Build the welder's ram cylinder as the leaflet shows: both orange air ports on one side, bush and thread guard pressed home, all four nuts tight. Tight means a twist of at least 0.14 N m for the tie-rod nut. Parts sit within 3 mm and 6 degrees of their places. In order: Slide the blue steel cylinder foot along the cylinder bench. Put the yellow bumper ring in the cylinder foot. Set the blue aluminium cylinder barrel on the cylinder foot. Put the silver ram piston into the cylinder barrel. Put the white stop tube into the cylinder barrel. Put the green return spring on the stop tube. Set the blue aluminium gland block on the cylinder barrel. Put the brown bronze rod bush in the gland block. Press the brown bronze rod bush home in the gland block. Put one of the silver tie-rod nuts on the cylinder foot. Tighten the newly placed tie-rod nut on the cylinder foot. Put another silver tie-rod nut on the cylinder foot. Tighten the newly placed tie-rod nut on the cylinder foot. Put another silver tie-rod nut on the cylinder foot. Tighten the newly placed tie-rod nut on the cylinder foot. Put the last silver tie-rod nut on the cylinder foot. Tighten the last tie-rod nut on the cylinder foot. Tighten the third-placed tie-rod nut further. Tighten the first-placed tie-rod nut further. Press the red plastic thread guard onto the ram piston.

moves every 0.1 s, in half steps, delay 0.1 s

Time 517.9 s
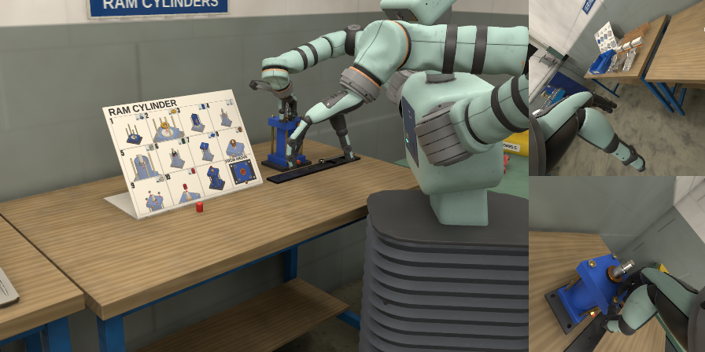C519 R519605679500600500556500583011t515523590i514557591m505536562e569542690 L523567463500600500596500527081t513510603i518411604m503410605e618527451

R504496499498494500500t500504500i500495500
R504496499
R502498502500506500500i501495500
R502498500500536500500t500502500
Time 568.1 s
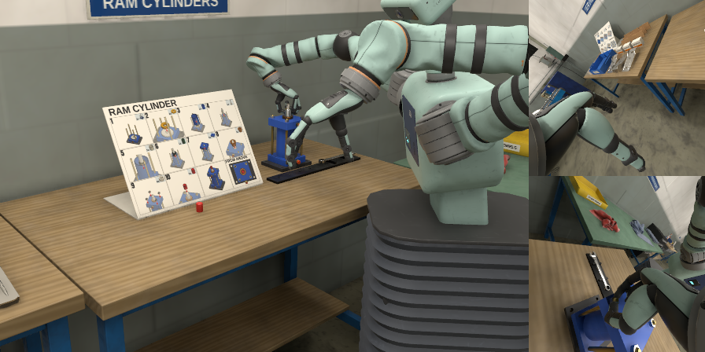C519 R520605703500600500593500464002t514528590i515549592m505537554e565546690 L523567463500600500596500527081t513510603i518411604m503410605e618527451

hold
R502498500t502510495i502489494
R502496500t500499500i500499500m500499500
Ri500501500
R502496500t500498500i500502500
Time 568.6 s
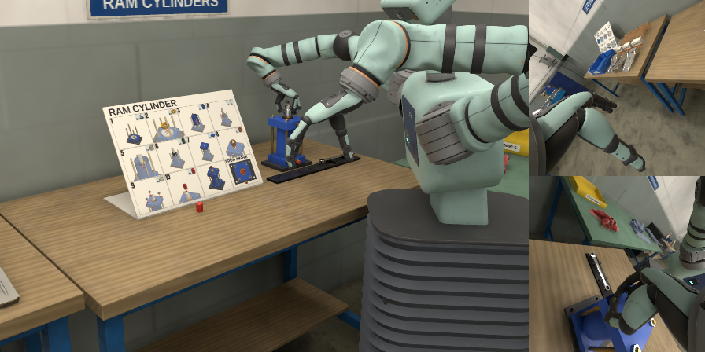C519 R520605703500600500593500464004t514527590i515551592m505537553e565546690 L523567463500600500596500527081t513510603i518411604m503410605e618527451

Rt500498500i500503500
Rt500497500i500503499
Rt500497500i499504500m500500501
Rt500498500m500500505
Ri499502500
Rm500500505
